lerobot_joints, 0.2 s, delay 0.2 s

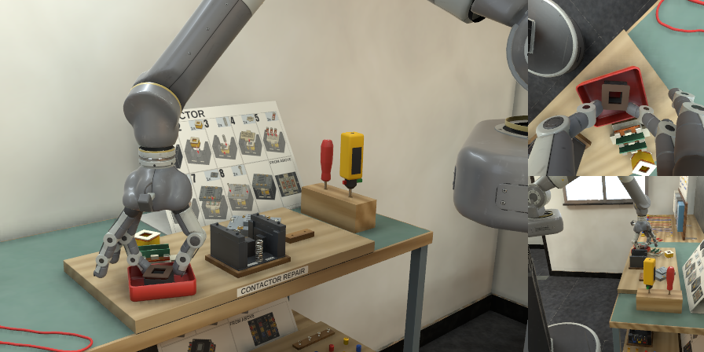R joints 16 56 24 93 -45 44 -4, 646 21 918, 0 0 -100, 95 32 1, 36, tips 0 -33 175, 30 96 176, 0 26 177, -30 95 176. Torso joints 912. Base. Camera 102 807 1321, 39 -88 -25, -91 -41 1
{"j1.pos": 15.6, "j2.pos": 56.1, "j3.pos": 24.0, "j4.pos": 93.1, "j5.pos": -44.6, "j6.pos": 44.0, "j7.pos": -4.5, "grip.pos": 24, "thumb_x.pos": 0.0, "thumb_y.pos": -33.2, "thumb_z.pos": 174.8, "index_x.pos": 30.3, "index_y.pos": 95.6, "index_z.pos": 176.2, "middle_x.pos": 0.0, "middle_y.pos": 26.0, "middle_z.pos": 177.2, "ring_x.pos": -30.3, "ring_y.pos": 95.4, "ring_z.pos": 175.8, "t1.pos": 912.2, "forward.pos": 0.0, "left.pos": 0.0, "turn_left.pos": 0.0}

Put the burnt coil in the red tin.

{"j1.pos": 15.9, "j2.pos": 55.1, "j3.pos": 24.4, "j4.pos": 93.5, "j5.pos": -44.3, "j6.pos": 44.6, "j7.pos": -5.0, "grip.pos": 24, "thumb_x.pos": 0.0, "thumb_y.pos": -35.4, "thumb_z.pos": 174.9, "index_x.pos": 30.3, "index_y.pos": 95.2, "index_z.pos": 176.3, "middle_x.pos": 0.0, "middle_y.pos": 27.2, "middle_z.pos": 177.3, "ring_x.pos": -30.3, "ring_y.pos": 95.0, "ring_z.pos": 176.0, "t1.pos": 912.3, "forward.pos": 0.0, "left.pos": 0.0, "turn_left.pos": 0.0}
